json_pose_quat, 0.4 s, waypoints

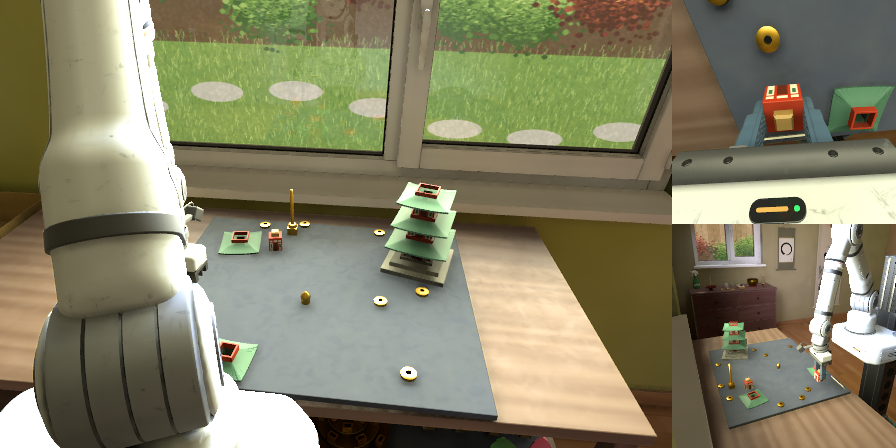R 399 158 73, -8 1 -100, -6 -100 0, 37. Base. Camera -159 -167 600, 86 7 -51, 10 -99 2
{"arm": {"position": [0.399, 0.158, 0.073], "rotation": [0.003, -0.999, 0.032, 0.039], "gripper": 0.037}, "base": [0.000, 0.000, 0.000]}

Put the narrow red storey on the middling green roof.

{"arm": {"position": [0.468, 0.048, 0.139], "rotation": [0.000, -0.997, 0.062, 0.039], "gripper": 0.031}}
